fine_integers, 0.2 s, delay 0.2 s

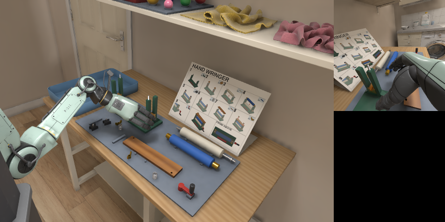R 353 -483 125, 32 -61 -72, -87 -49 3, 107, tips 20 -6 149, 27 118 150, 5 122 150, -16 122 145. Base. Camera -455 -267 713, 77 -32 -56, -34 -94 6
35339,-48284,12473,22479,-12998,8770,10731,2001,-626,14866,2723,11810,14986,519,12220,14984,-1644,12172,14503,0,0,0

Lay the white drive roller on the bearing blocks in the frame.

32528,-52623,11889,24928,-9720,7667,7476,1991,1140,14893,2721,10028,15009,522,10421,14984,-1642,10386,14500,19,0,-1
